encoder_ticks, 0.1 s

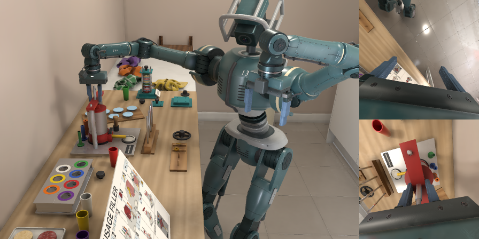R joints 109 65 -100 75 -82 96 -35, 495 -461 218, 3 4 -100, 71 -70 0, 32. L joints -21 129 43 92 -52 102 -152, 400 338 389, 0 0 -100, 0 100 0, 110. Torso joints 408. Base. Camera 1224 865 826, -61 -66 -43, -73 68 1
3288,2784,905,2903,1112,3145,1652,32,1809,3516,2542,3097,1453,3214,321,110,408,0,0,2048

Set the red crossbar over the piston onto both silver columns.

3288,2785,906,2910,1111,3144,1660,0,1810,3515,2542,3098,1453,3214,322,110,408,0,0,2048
